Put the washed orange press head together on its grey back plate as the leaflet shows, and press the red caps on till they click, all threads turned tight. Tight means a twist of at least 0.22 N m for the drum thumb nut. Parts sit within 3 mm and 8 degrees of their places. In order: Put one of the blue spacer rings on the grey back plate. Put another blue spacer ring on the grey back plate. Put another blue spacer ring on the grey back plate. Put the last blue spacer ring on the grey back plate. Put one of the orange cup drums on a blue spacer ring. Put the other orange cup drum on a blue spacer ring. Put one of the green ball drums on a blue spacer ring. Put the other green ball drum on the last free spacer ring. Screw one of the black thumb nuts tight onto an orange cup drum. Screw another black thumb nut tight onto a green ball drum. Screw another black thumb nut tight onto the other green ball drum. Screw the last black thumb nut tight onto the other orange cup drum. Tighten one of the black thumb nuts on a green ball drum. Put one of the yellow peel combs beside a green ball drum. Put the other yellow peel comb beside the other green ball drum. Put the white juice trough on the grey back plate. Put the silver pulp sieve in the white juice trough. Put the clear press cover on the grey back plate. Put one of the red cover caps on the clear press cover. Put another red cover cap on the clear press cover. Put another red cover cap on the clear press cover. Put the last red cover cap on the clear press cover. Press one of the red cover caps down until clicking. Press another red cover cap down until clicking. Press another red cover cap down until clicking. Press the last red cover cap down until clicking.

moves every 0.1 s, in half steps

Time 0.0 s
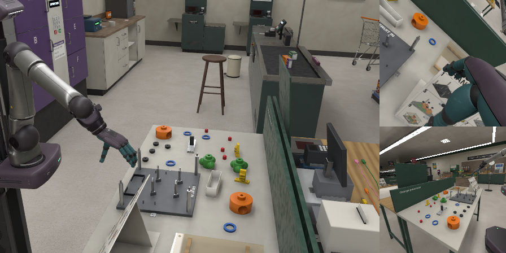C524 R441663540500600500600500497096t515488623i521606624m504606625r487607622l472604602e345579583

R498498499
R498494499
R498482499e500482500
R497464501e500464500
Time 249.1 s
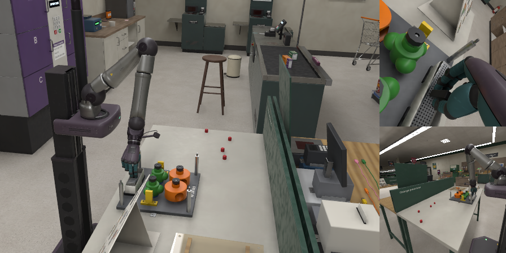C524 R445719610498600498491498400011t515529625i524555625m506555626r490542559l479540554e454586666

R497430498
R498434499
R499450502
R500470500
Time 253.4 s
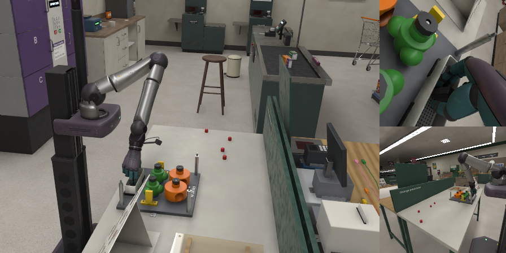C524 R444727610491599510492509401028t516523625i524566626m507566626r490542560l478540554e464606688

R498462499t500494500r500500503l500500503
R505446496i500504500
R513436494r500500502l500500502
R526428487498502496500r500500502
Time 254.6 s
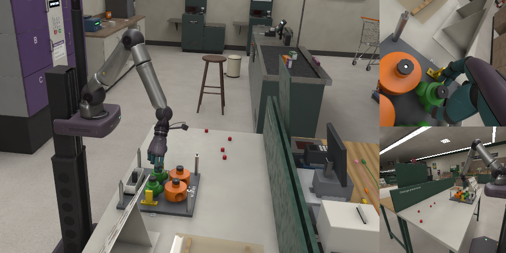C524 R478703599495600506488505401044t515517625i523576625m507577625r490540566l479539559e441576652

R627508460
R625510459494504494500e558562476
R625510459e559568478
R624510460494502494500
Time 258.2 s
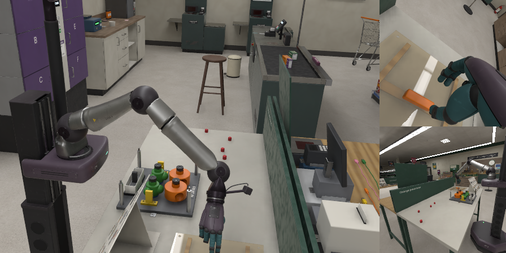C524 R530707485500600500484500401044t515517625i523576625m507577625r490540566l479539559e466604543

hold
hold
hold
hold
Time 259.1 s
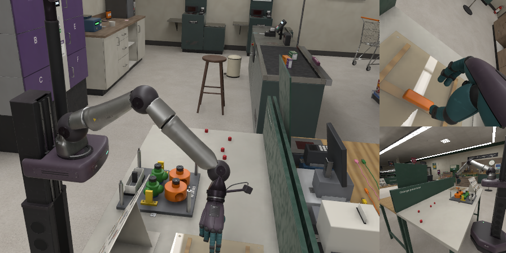C524 R530706485500600500484500401044t515517625i523576625m507577625r490540566l479539559e465604543

R503544499
R503568499
R503576499
R500566500
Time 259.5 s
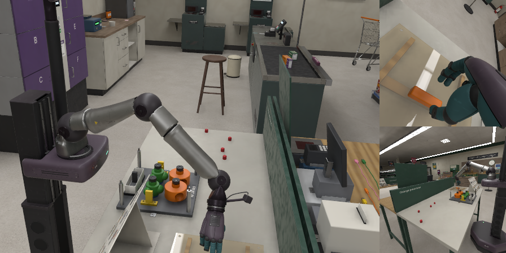C524 R531717484500600500484500401044t515517625i523576625m507577625r490540566l479539559e468610541

R499554502
R497532501
hold
hold
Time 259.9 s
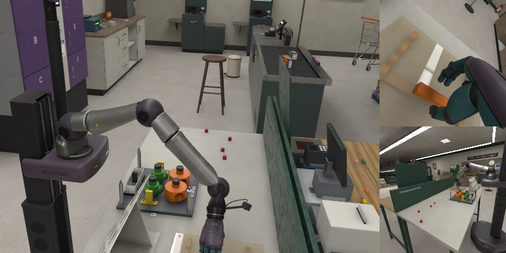C524 R531723484500600500484500401044t515517625i523576625m507577625r490540566l479539559e470615541

hold
hold
hold
R499498502
R499496502
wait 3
R497516501500498500500t500506499i500495500m500495500
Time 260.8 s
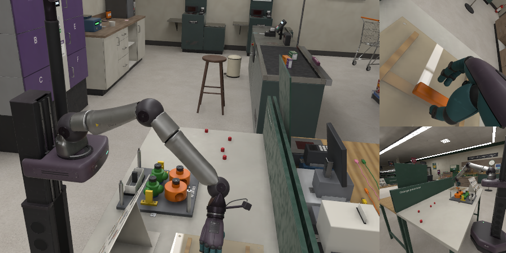C524 R531723485500600500484500401044t515517625i523576625m507577625r490540566l479539559e470615541

R498532499e511528504
R498542499
R500538500t499503500i500496500m500495500
R499524502t499502500i500496500
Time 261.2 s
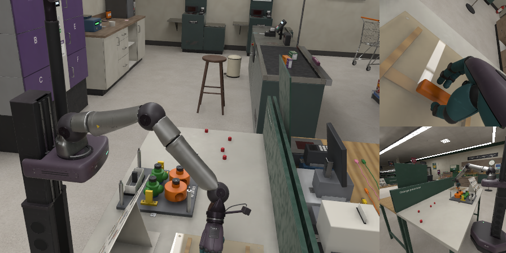C524 R531728485500600500485500401033t515523624i523571625m507571625r490540566l479539559e472619541

R497514501t500503500i500496500m500495500
Rt500503500i500496500m500495500
Rt500503500i500496500m500495500
Rt500503500i500496500m500495500
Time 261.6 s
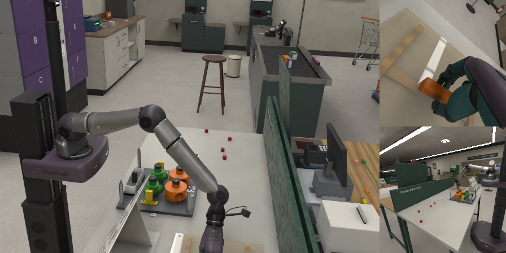C524 R531730485500600500485500401024t515526624i523566625m507565625r490540566l479539559e472620541

Rt500503500i500496500m499500500
Rt500504500i500495500m500501500
Ri501500500
Ri500498499m500498499
Rt501508498i499495498m500495498r500500498l500500499
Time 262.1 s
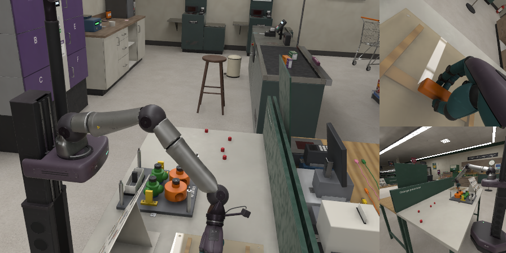C524 R531730485500600500485500401020t515529624i524563625m506564625r490540566l479539559e472620541

R497490501t501514496i498491497m499492497r500500497l500500497
R497476501t501515495i499491497m500492497
R497450501t501516495i499490497r500500497l501501497
R500422500r500500497
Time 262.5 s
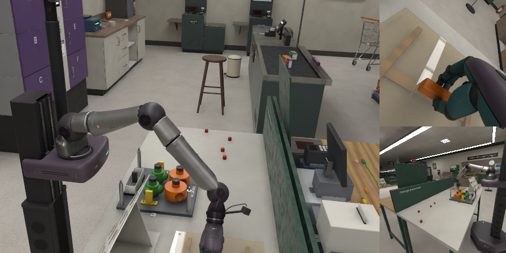C524 R531726485500600500485500401017t515530624i524562625m507563625r490540562l479540556e471618541

R498396508500494500500l501501498
R496378519500484500500r500500497l500500498e467410518
R492372539500474500500
R490376561500464500500t502516495r500501497l500500498
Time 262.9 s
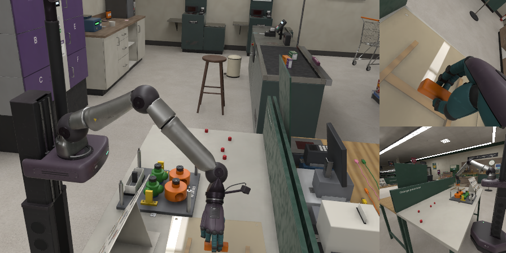C524 R531707489500600500494500400017t515530624i524562625m507563625r490540559l479540553e466604544

R485394586500458500500
R483414606500454500500
R481440623500452500500r499501499l500501499e449420556
R478460630500452500500e455434559
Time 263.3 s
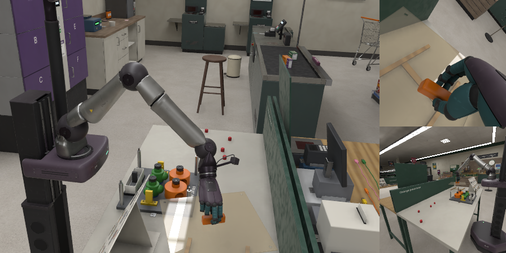C524 R529694506500600500521500402017t515530624i524562625m507563625r490541557l479541552e456586552

R478476635500454500500
R475486636500454500500r500501499l500501499
R471492635500454500500
R466496635502454501500
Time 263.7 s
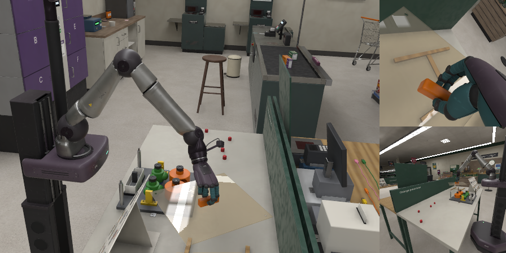C524 R526692527500600500544499410017t515530624i524562625m507563625r490542556l478542551e449577562

R458496633502454501500e462468550
R453496630502454501500
R445496628500454500500
R440496625500454500500
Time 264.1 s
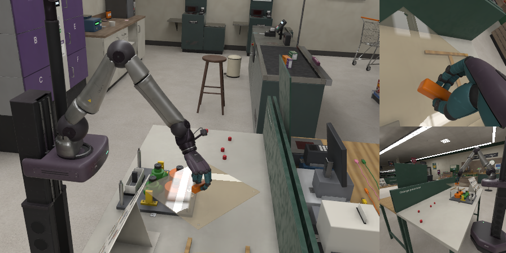C524 R517692552500600500569500428017t515530624i524562625m507563625r490542556l478542551e442572570

R433496621500454500500
R428496618502454501500
R421498614502454501500
R414498610502454501500
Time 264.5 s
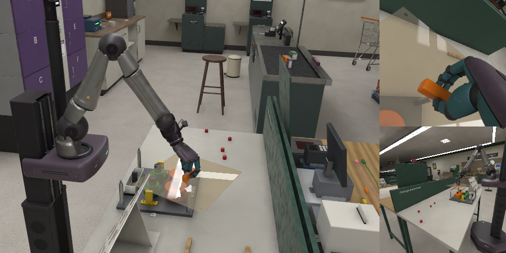C524 R506692573500600500586500449017t515530624i524562625m507563625r490542556l478542551e433567577

R410498605500454500500
R408498604500454500500
R406500603500454500500
R406502600502458501500t503516495m499493498r500501500
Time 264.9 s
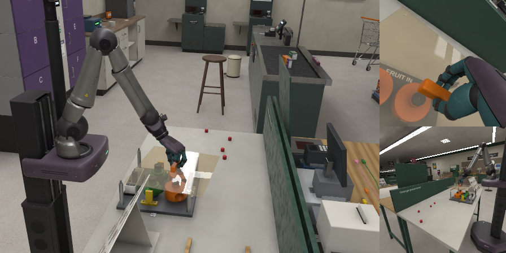C524 R493692589500600499596500471017t515530624i524562625m507563625r490542556l478542551e425563580

R411504594502466501500
R420506583502476501500
R439512566500486500500
R457522542
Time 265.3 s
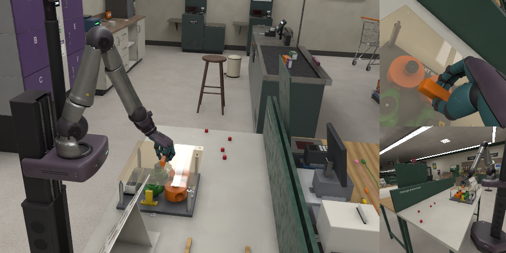C524 R478694605500600500599500488017t516530624i524562625m506562625r490543556l478542551e421562582

R476522521
R489514507
R495504501502500501500
hold
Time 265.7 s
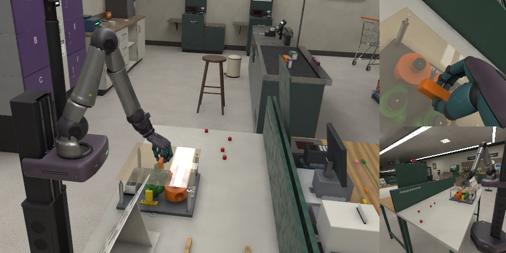C524 R476697608500600500599500488017t516530624i524562625m506562625r490543556l478542551e424564585

hold
hold
hold
hold
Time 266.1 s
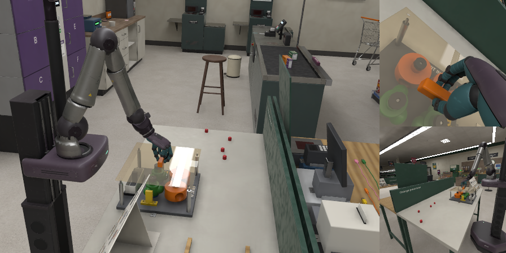C524 R476697608500600500599500488017t516530624i524562625m506562625r490543556l478542551e424564585

R499496495
hold
hold
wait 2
R498498496497498498500
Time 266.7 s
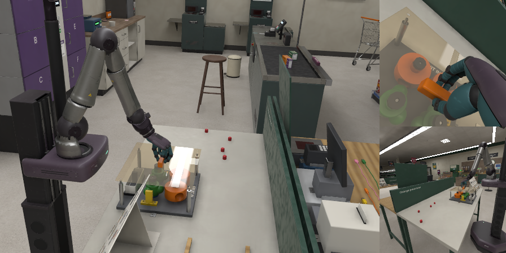C524 R477697607500600500599500488017t516530624i524562625m506562625r490543556l478542551e424564584

R498500496492498498500
hold
hold
hold
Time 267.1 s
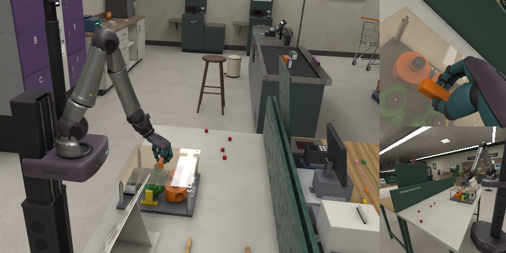C524 R477698607501600497599499489017t516530624i524562625m506562625r490543556l478542551e425564585

hold
R499498497
R499500497498500499500
R498506499
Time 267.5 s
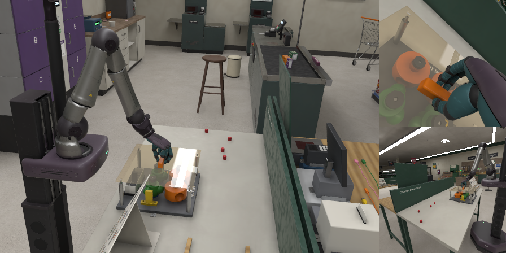C524 R477698607501600496599499489017t516530624i524562625m506562625r490543556l478542551e425565586

R498510499
R498514499500500500500
R498514499
R497516498
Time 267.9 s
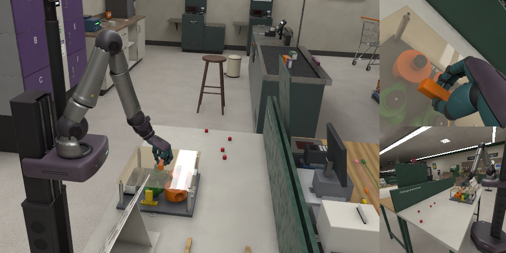C524 R477701607501600496599499489017t516530624i524562625m506562625r490543556l478542551e428566587

R497514498t501516495i498491498m500493497
hold
hold
hold
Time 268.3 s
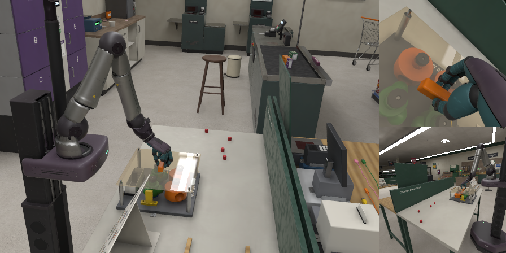C524 R477703607501600496599499489017t516530624i523562626m507562625r490543556l478542551e431568588

hold
R498500499t500508498i499496499m499496499
Rt500499500i500499500m500499500
Rt500498500i500502500m500502500
R498496496t500496500i500504500m501505500
R498482499t500491500i500513500m500512500r500499502l500499501
R503464499t500488500i500513500m500512500r500500504l501497503
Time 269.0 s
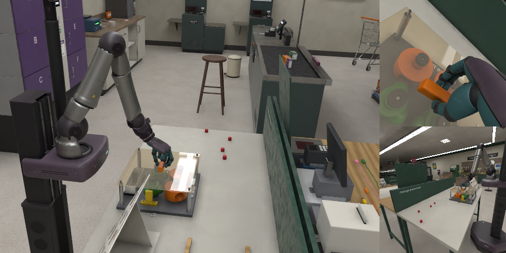C524 R477702607501600496599499489028t515525624i523567626m507568626r490543556l478542551e430567588

R518450508500498500500t500493500r500499505l500499504
R538446517502496501500i500503499r500499503l500499503
R568460530502494501500r500497504l500499505
R592480541503492499500r500498504
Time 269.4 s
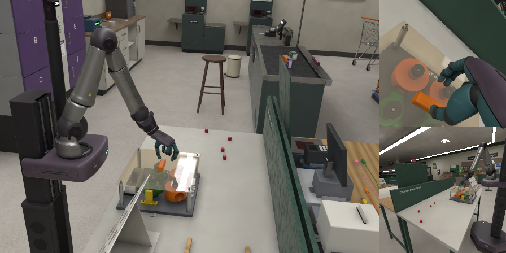C524 R483694610500600496600499491044t515517624i523576625m507576626r490541562l478540556e424564585

R607498547503492499500l501499504
R613508548503490499500r500500502
R613510548504490500500r500500502
R611512547503490499500
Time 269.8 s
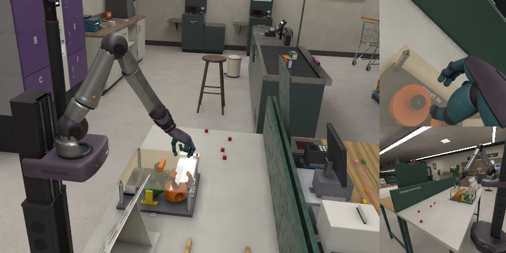C524 R502695618500600497600500496044t515517624i523576625m507576626r490540565l479539559e434570588

R610512549503490499500
R610512549503492499500
R607510550503492499500
R601510544503492499500e567558499
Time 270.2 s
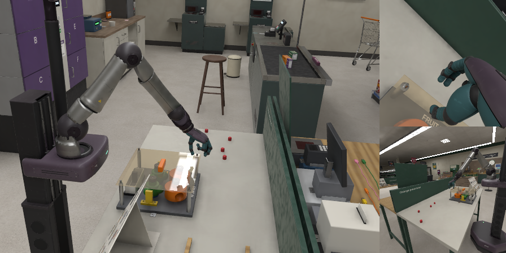C524 R521698627500600499600500501044t515517624i523576625m507576626r490540566l479539560e447578589

R588510539503494499500e558554499
R572508532503496499500e548548500
R544504520
hold
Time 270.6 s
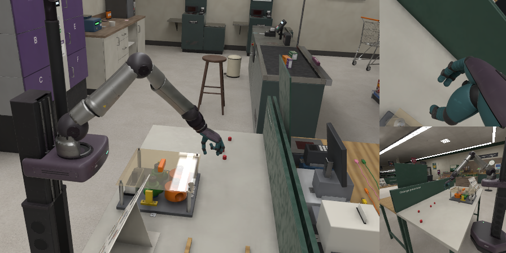C524 R534700633499600500600501504044t515517624i523576625m507576626r490540566l479539560e456587589

hold
hold
hold
hold
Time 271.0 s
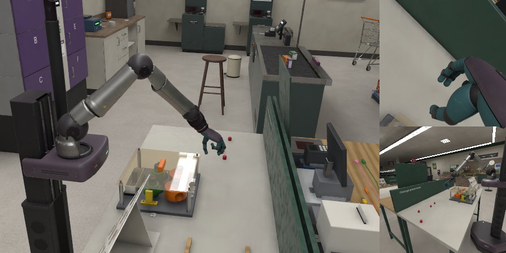C524 R535699633500600500600500504044t515517624i523576625m507576626r490540566l479539560e456587589

B500502500
B499506500
R498498499 B498513500
B497520500
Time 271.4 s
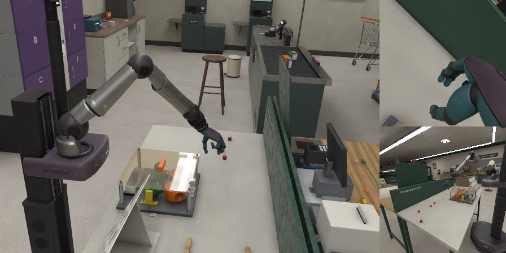C524 R535699636500600500600500504044t515517624i523576625m507576626r490540566l479539560e456587591

B497527500
B496534500
B495540501
B495545501
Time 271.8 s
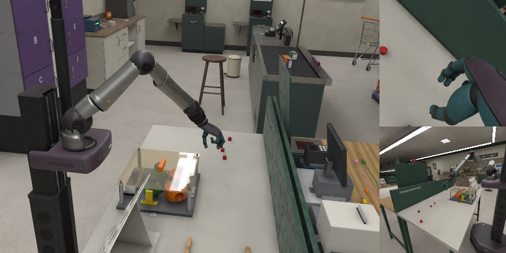C524 R535699651500600500600500504044t515517624i523576625m507576626r490540566l479539560e456587605

B494550501
B493555500
B493559500
B493562500
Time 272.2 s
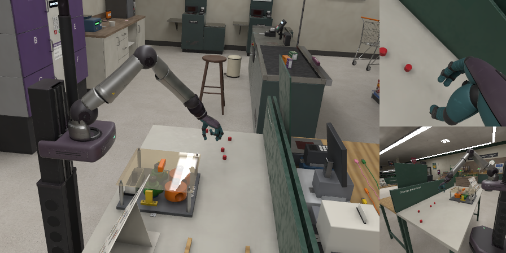C524 R535699675500600500600500505044t515517624i523576625m507576626r490540566l479539560e456587628

B492564501
B491567501
B492568501
B492569500
